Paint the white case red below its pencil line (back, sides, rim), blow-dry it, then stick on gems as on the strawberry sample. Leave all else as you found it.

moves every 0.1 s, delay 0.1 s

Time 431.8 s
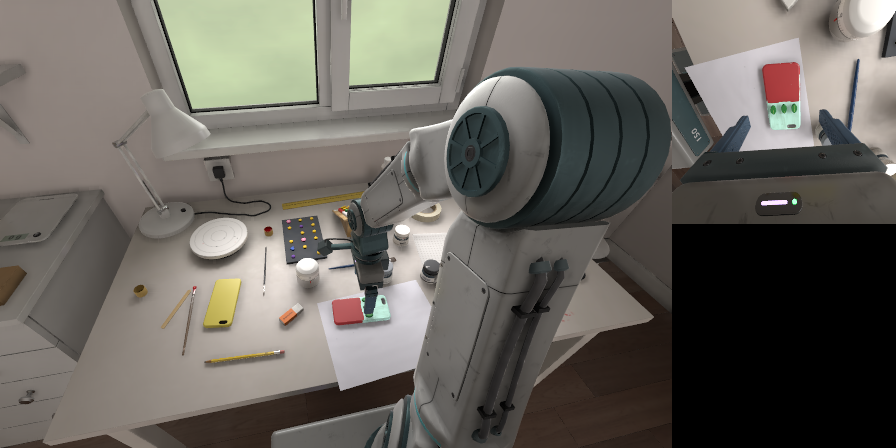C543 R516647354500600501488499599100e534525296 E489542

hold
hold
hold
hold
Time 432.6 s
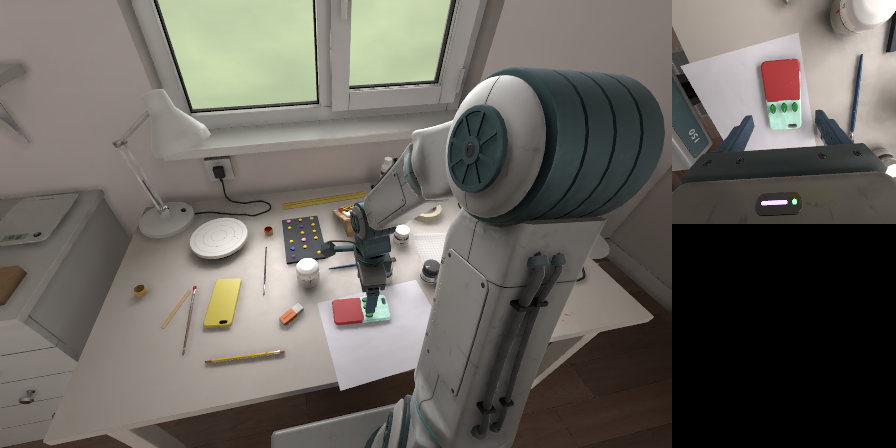C543 R519650354500600501488499599089e535525298 E489542

R519536501500501500500
R510530501
R503520501
R501511500
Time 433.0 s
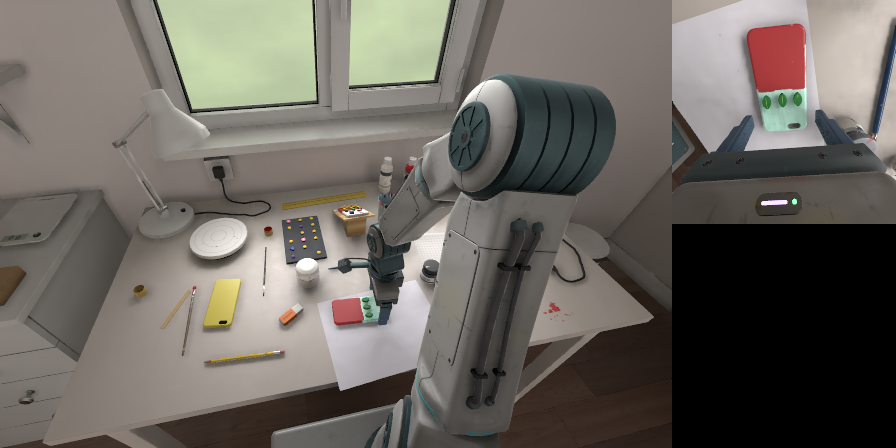C543 R526664355500600500489500599089e539531311 E489542

hold
hold
hold
R500501501500500500497
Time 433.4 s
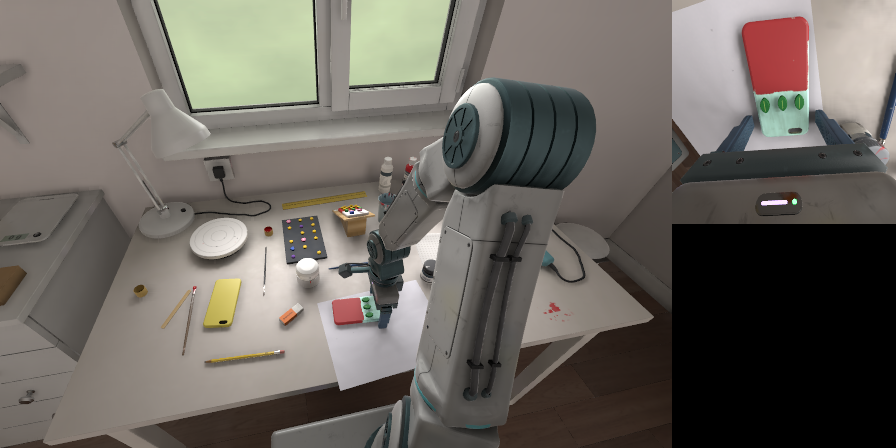C543 R527667355500600500489500599089e539532313 E489542

R500501500500500500509
R500500500500500500496
hold
R500501500500500500496
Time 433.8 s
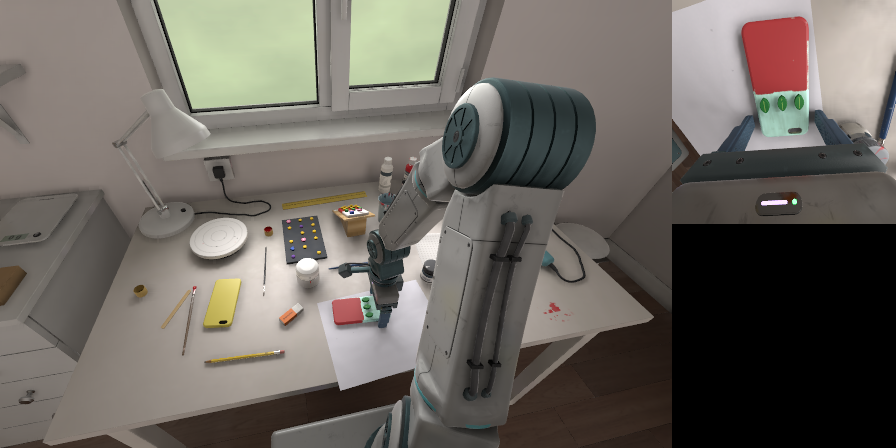C543 R527667355500600500489500599082e539532313 E489542

hold
R500500500500500500496
hold
R500501500500500500496
